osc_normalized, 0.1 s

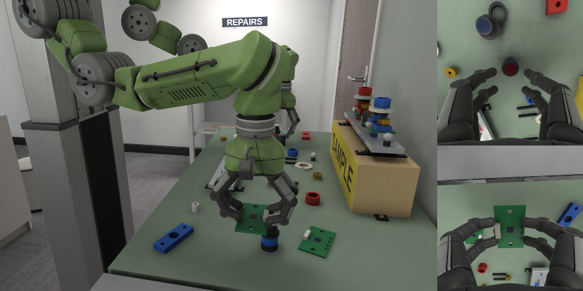R 420 -288 82, 1 0 -100, -100 1 -1, 38, tips 18 -29 132, 18 24 129, -18 29 131, -18 -29 131. L 449 330 56, 0 0 -100, 98 -20 0, 45, tips 18 31 147, 18 -31 147, -18 -30 146, -18 30 147. Base. Camera 463 -732 366, -21 92 -33, 98 22 -2

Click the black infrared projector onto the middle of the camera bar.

[0.000, 0.000, 0.000, 0.000, 0.000, 0.000, 0.42, 0.000, 0.000, 0.000, 0.000, 0.000, 0.000, 0.000, 0.000, 0.000, 0.000, 0.000, 0.000, 0.000, 0.002, -0.041, 0.000, 0.000, 0.000, 0.31, 0.000, -0.009, 0.000, 0.000, 0.009, 0.000, 0.000, 0.007, 0.005, 0.000, -0.010, 0.000, 0.000, 0.000, 0.000]
